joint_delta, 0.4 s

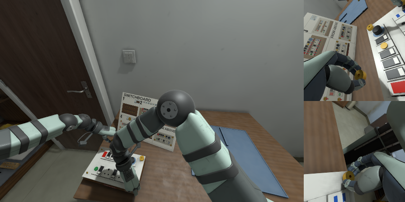R joints 128 -13 45 103 20 -60 -165, 301 15 851, 3 4 -100, -96 -28 -4, 17, tips 13 24 104, 20 54 105, 5 54 105, -9 36 47. L joints 117 31 46 88 21 -40 -103, 523 109 886, 0 0 -100, -1 100 0, 17, tips 12 -25 104, 20 -54 105, 5 -54 105, -9 -36 47. Torso joints 664. Base. Camera 139 -21 1413, 78 -21 -59, -26 -97 0

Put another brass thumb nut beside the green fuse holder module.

R468516500480509484545485t501515495i499492498m500492497r500499500 L500498501499500500501485t502484495i499508497m500507497r500500500 B500500500
